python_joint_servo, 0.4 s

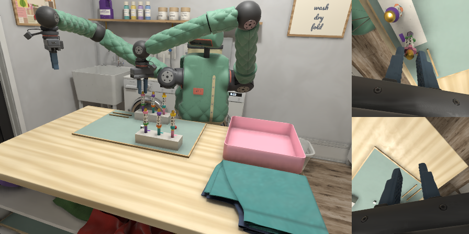R joints 19 121 -11 98 120 -95 52, 519 -738 1150, 0 0 -100, -77 -64 0, 28. L joints 134 -8 -100 103 -48 68 136, 417 -355 1022, 0 0 -100, 61 -79 0, 21. Torso joints 479. Camera 1542 -135 1322, -93 -3 -36, -5 100 3
right.servo_j([0.333, 2.111, -0.190, 1.712, 2.097, -1.664, 0.905])
right.gripper.move(0.028)
left.servo_j([2.344, -0.148, -1.740, 1.789, -0.841, 1.187, 2.379])
left.gripper.move(0.021)
torso.move(0.479)

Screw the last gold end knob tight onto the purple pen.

right.servo_j([0.332, 2.111, -0.189, 1.712, 2.097, -1.664, 0.905])
left.servo_j([2.344, -0.150, -1.739, 1.788, -0.840, 1.188, 2.379])
left.gripper.move(0.009)
